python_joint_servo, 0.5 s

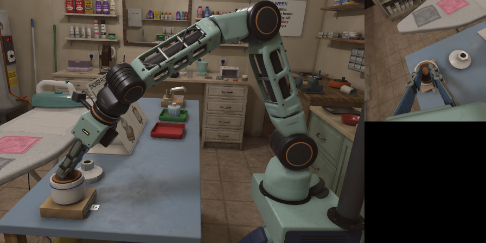R joints 3 19 23 101 -45 38 -118, 639 80 982, 57 -16 -81, -27 -96 1, 23. Torso joints 237. Base. Camera 387 727 1329, -5 -95 -32, -100 4 3
arm.servo_j([0.052, 0.333, 0.398, 1.755, -0.784, 0.666, -2.052])
arm.gripper.move(0.023)
torso.move(0.237)
base.move(0.000, 0.000, 0.000)

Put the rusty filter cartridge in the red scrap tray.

arm.servo_j([0.071, 0.310, 0.421, 1.719, -0.734, 0.712, -2.112])
arm.gripper.move(0.000)
